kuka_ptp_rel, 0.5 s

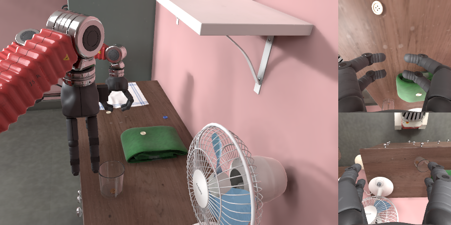R joints 163 37 -114 81 134 -112 -47, 473 -247 320, 0 0 -100, 0 100 0, 126, tips 18 -74 147, 18 74 147, -18 74 147, -18 -74 147. L joints 136 43 -124 74 -54 83 16, 630 310 64, -1 -20 -98, 99 -12 1, 31, tips 18 23 131, 18 -24 130, -18 -24 131, -18 24 131. Torso joints 237. Camera 462 -781 716, 30 81 -51, 95 -29 9

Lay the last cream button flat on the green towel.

R: PTP_REL {A1 -0.03, A2 -0.11, A3 0.01, A4 -0.27, A5 -0.02, A6 -0.10, A7 -0.13}
L: PTP_REL {A1 -1.86, A2 10.25, A3 0.96, A4 3.33, A5 -4.57, A6 -0.71, A7 1.17}
L: GRIP(31.4)
SET_torso({t1 -0.8})
